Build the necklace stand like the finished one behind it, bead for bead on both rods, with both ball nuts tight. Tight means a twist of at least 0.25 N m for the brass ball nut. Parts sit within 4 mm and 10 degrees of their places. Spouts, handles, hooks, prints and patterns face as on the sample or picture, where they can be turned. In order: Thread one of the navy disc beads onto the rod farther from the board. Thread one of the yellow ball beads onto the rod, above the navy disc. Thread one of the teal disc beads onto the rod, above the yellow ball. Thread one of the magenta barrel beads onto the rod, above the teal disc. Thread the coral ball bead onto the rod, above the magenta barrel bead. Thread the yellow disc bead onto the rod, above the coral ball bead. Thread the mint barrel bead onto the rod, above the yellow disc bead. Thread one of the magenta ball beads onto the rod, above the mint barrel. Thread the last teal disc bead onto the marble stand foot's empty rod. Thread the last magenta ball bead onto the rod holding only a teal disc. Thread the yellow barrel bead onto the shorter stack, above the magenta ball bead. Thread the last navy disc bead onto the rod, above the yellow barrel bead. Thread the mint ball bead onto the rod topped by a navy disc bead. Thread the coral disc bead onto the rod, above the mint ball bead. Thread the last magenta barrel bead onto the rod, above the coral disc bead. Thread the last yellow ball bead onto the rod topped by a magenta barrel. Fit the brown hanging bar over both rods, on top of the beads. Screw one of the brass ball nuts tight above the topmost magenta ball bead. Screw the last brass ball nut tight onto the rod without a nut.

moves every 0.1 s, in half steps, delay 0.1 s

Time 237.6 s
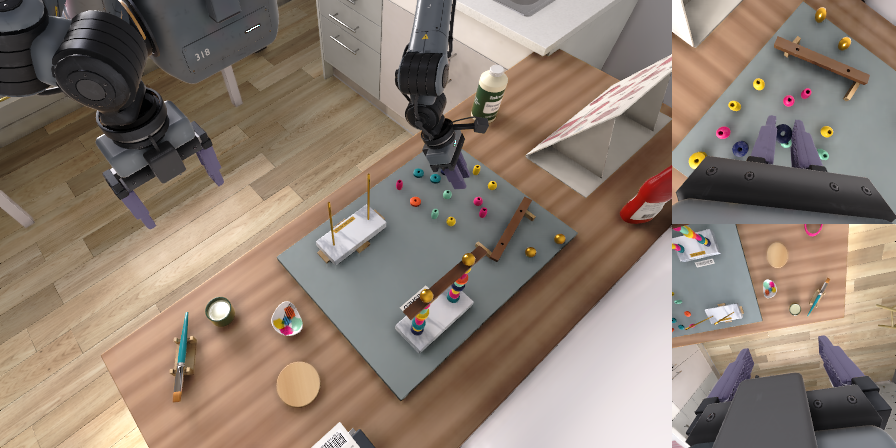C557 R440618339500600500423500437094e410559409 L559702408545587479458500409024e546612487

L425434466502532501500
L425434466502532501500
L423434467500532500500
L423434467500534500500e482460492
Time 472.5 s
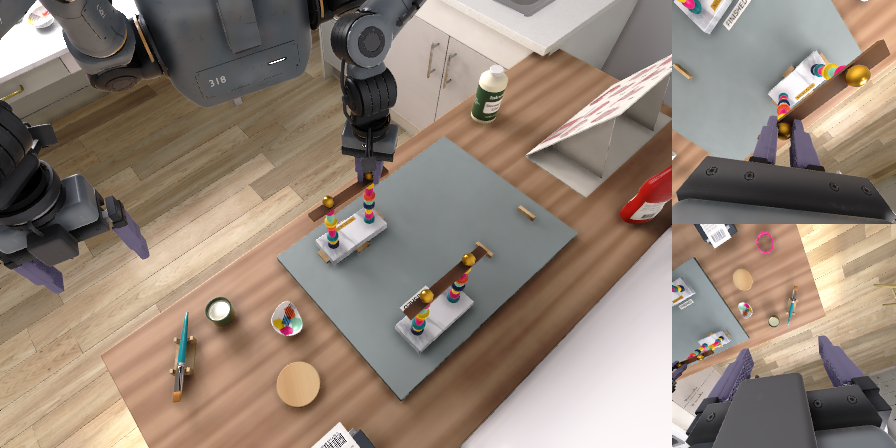C557 R419618315500600500409500459094e408560390 L506674391500600500403500525021e552578444

L500500500500546500500
L500500500500588500500
L500500500500606500500e488482503
L502500501498608499500
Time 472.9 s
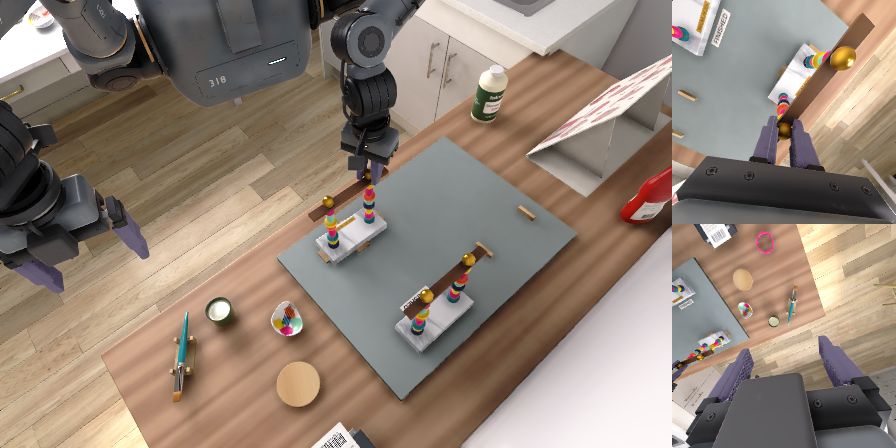C557 R419618315500600500409500459094e408560390 L505674391500600500417500556021e551578445

L503500499498610499500
L503500499498604499500
L503500499498566499500e488488503
hold
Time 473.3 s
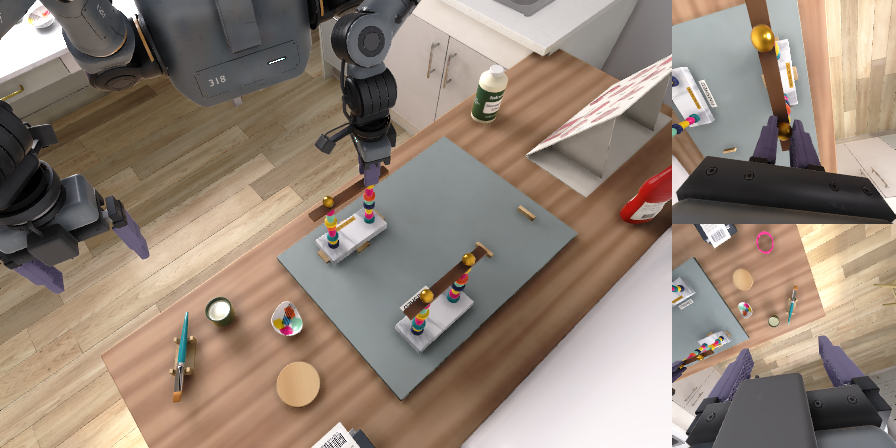C557 R419618315500600500409500459094e408559390 L505674391499600500481500598021e549574445

hold
hold
L501500498498504499515
hold
hold
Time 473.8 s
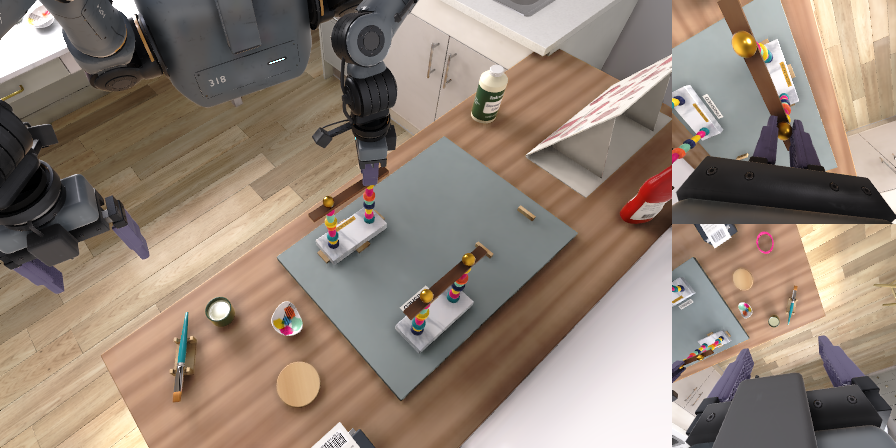C557 R419618315500600500409500459094e408559390 L505674391500600500491500600021e548573446

hold
hold
hold
hold
hold
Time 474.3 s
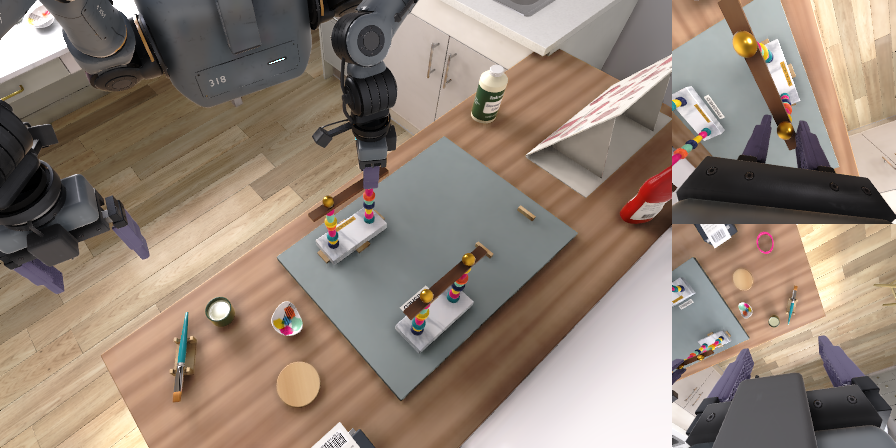C557 R419618315500600500409500459094e408559390 L506674391500600499492501600036e548573446

L500496500500500500540
L500492500500500500540
L500478500500500500540
L502462501500500500540
L510444507500500500540
